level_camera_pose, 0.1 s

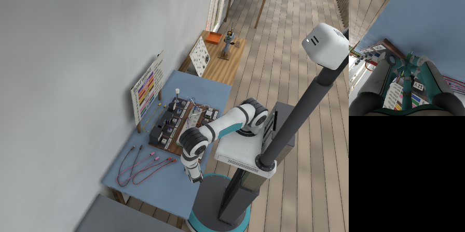R 171 1348 729, 0 73 68, -95 -21 22, 6, tips 0 -11 145, 10 -4 145, 6 8 145, -6 11 146, -10 -4 145. Base. Camera 2196, 3 76 65, 100 -4 0
R543837432500573568405479522006t500500500i500500500m500500500r500500500l500500500 B500500500

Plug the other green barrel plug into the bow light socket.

R543837432500573568405479522008t500499501i501500502m501502502r499499500l498501501
